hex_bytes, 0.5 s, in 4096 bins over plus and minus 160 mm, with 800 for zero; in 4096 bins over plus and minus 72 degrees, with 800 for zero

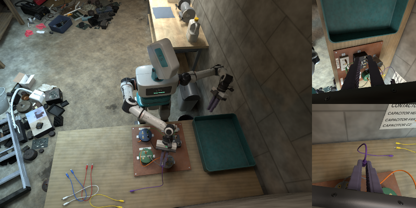R 111 1164 228, -12 74 -66, -99 -1 16, 11. L 478 1089 621, -28 82 -50, 32 -41 -85, 20. Base. Camera 1411, 5 86 52, 100 -6 0

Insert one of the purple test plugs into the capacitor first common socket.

3D34A18BB8198107F1FFF800800800800800800D7C800800800
